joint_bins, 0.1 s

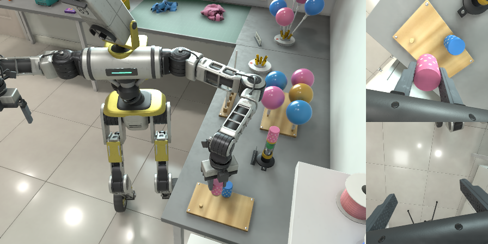R joints 81 89 -50 124 -71 115 -140, 283 -370 318, 0 0 -100, 0 100 0, 110. L joints 85 61 -87 94 -93 89 -134, 465 336 158, 1 0 -100, -23 97 0, 38. Torso joints 414. Base. Camera 1044 206 1030, -72 2 -70, 3 100 -1

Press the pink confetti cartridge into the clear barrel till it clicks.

128 128 128 128 128 128 128 255 133 138 132 140 133 137 132 74 128 128 128 128
